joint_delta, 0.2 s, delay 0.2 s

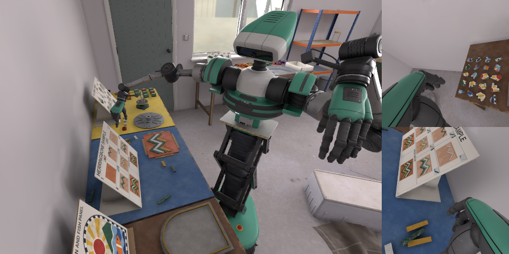R joints 51 84 -87 36 160 -61 -91, 317 -723 157, 1 1 -100, 95 31 1, 60, tips 15 -4 125, 15 98 126, 7 44 74, -10 40 66, -21 39 59. L joints 82 58 -33 106 66 -115 40, 445 318 564, 0 0 -100, -98 -19 0, 96, tips 15 12 123, 21 -106 124, 4 -106 125, -13 -107 122, -28 -104 102. Torso joints 383. Base. Camera 942 268 837, -69 -48 -55, -58 81 3

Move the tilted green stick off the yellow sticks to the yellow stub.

R226514710565553674598501t501500500m500500500l500500499 L500500500499500500500500 B500500500
